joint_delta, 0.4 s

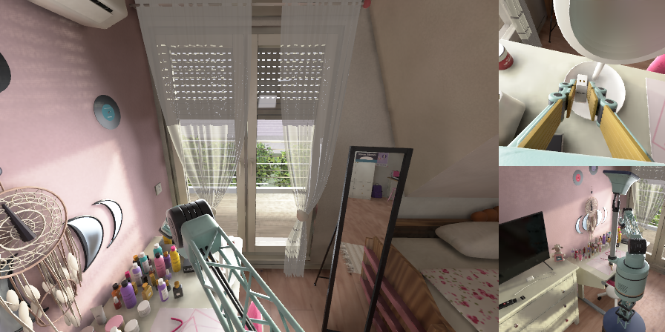R joints -39 79 52 -32 76 -41, 853 431 84, 5 -63 -78, -100 -8 1, 24. Torso joints 268. Base. Camera 74 212 978, 94 2 -34, 2 -100 0

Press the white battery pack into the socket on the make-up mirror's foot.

R502498517490482508476 B500500500
